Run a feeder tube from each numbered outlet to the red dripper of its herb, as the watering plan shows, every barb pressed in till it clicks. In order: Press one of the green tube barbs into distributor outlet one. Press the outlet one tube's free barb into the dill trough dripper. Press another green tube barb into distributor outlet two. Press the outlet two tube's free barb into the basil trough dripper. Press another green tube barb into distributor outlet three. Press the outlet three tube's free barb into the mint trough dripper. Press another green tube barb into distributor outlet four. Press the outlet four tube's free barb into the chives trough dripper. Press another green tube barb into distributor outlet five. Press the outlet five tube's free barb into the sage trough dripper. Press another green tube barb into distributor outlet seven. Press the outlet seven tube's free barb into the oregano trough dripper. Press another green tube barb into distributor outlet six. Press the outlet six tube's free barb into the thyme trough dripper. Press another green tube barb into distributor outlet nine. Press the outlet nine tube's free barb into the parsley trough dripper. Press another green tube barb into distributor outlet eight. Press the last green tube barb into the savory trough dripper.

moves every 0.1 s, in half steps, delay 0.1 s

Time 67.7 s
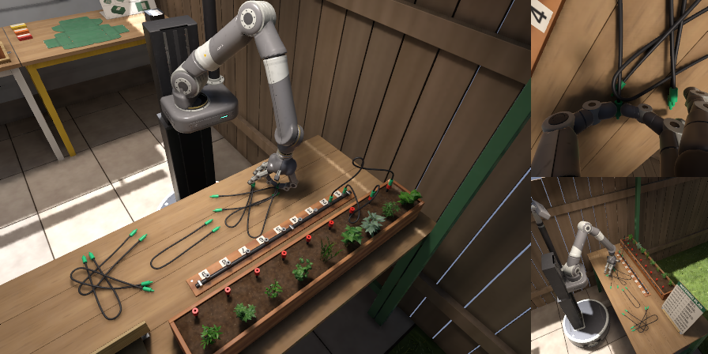C545 R523753493492600503406491533005t500483659i530609669m500512661r470608669e498603537

hold
Rt500512492i500497502m500481488r500497502
hold
R497484497500502500500t500513492i500497502m500480487r500497502
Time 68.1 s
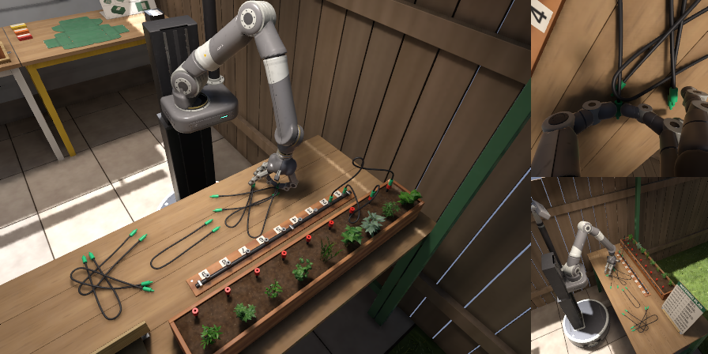C545 R523753493492600503406491533005t500483659i530606671m500512661r470606671e498603537

R492454492
R486420489500502500500t500514491i500498501m500479486r500497501
R481392485500502500500
R479374483500504502500t500515490i500497501m500478485r500497501
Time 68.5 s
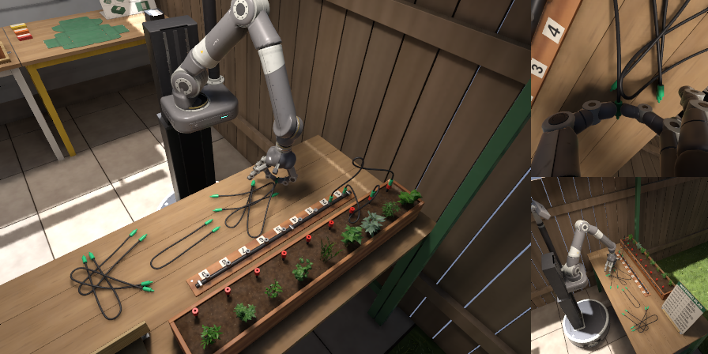C545 R521737490492600503407492535005t500483659i530603672m500512661r470602673e488594541

R481364483498504501500
R485362486498504501500i500497501m500476484r500498501
R486362489
R490362491499504504500t500516489i500497502m500475483r500497502
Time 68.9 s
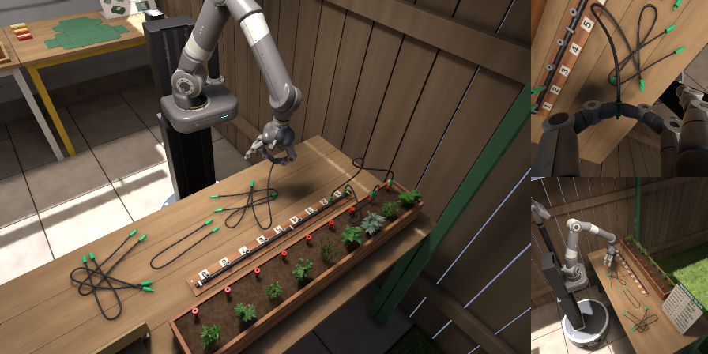C545 R517706487493600501408493538005t500483659i530600673m500511661r470600673e469582548

R493360494497506503500
R495362497497504503500t500518488i500497502m500474482r500497502
R498364500496504501500
R499364506496504499500i500497501r500497501
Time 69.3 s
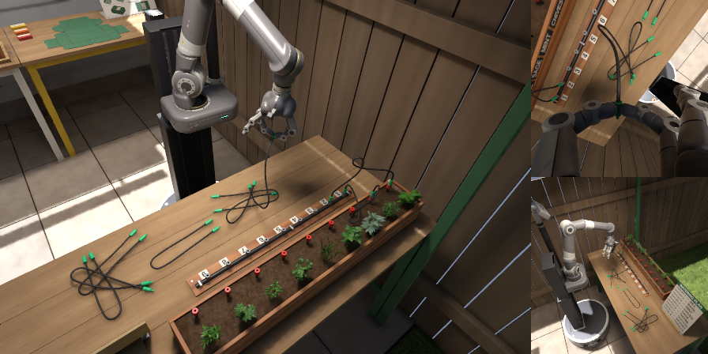C545 R515676486493600498409494541005t500483659i530597675m500511661r470597675e451576552

R497362514494504499500
R497360520490504498500
R496360524489504495500
R496362528489504493500
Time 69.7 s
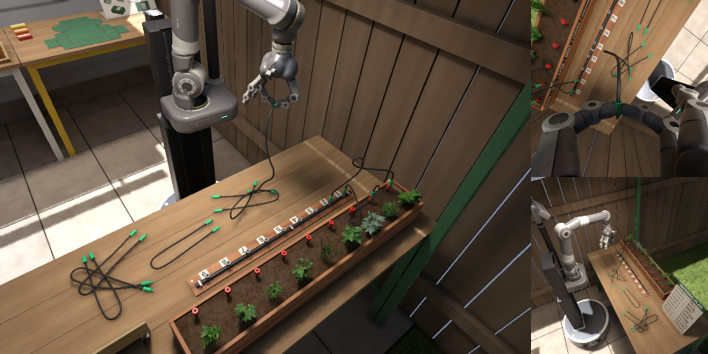C545 R514645490497600492410501544005t500483659i530595676m500511661r470595676e436574553

R497364530487506493500
R499364533487506493500
R500366535487506493500
R502388533489504493500
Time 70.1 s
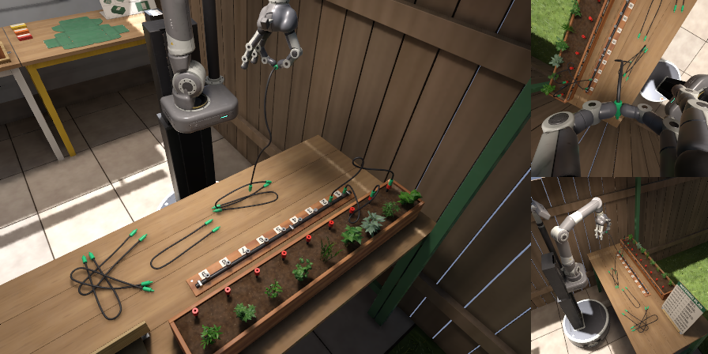C545 R514615497503598482413512547005t500483659i530595676m500511661r470595676e428574554

R508428529493502496500
R515486522499502498500
R523554518508500500500
R521602515515496499500e489500493
